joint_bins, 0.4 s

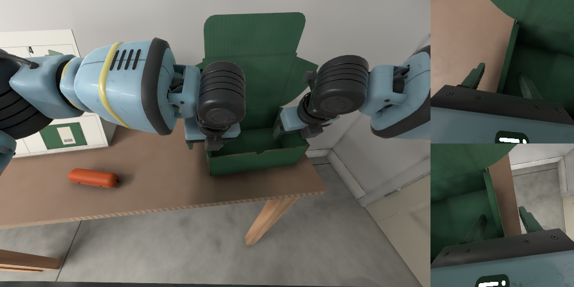R joints 132 47 -96 116 73 -83 61, 547 -212 46, 41 -6 -91, 14 -98 13, 70. L joints 131 14 -93 105 77 -97 101, 501 29 48, 36 17 -92, 19 -98 -10, 73. Torso joints 332. Base. Camera 217 1 370, 66 1 -75, 1 -100 0

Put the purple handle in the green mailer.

148 136 145 119 187 113 103 174 136 158 154 139 165 128 108 175 131 128 128 128
